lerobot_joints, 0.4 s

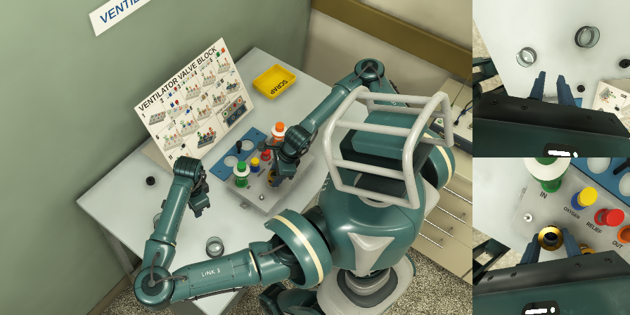R joints 92 22 -102 121 -104 69 42, 348 12 82, 13 22 -97, 86 -50 1, 41. L joints 86 72 -79 123 -87 97 -42, 365 300 153, 0 0 -100, 100 -5 0, 24. Torso joints 407. Base. Camera -213 564 1299, 47 -33 -82, -59 -81 -1
{"right_j1.pos": 91.9, "right_j2.pos": 22.1, "right_j3.pos": -101.6, "right_j4.pos": 120.5, "right_j5.pos": -104.2, "right_j6.pos": 68.6, "right_j7.pos": 41.6, "right_grip.pos": 38, "left_j1.pos": 85.7, "left_j2.pos": 72.4, "left_j3.pos": -79.2, "left_j4.pos": 123.3, "left_j5.pos": -87.2, "left_j6.pos": 96.5, "left_j7.pos": -41.7, "left_grip.pos": 22, "t1.pos": 407.0, "forward.pos": 0.0, "left.pos": 0.0, "turn_left.pos": 0.0}

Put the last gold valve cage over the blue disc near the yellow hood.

{"right_j1.pos": 90.7, "right_j2.pos": 21.9, "right_j3.pos": -102.6, "right_j4.pos": 120.1, "right_j5.pos": -105.9, "right_j6.pos": 67.9, "right_j7.pos": 41.9, "right_grip.pos": 34, "left_j1.pos": 85.7, "left_j2.pos": 72.4, "left_j3.pos": -79.2, "left_j4.pos": 123.3, "left_j5.pos": -87.2, "left_j6.pos": 96.5, "left_j7.pos": -41.7, "left_grip.pos": 22, "t1.pos": 407.1, "forward.pos": -0.1, "left.pos": 0.0, "turn_left.pos": 0.0}
